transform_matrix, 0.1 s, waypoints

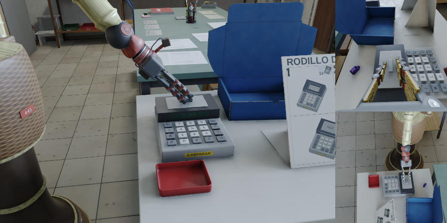R 694 176 111, 63 27 -73, 39 -92 0, 30. Camera 880 -623 489, -26 84 -48, 96 28 -2
matrix: 0.669 0.388 0.634 0.694 0.283 -0.922 0.265 0.176 0.688 0.002 -0.726 0.111; gripper: 0.030

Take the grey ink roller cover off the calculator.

matrix: 0.669 0.387 0.634 0.694 0.282 -0.922 0.265 0.177 0.688 0.002 -0.726 0.112; gripper: 0.000
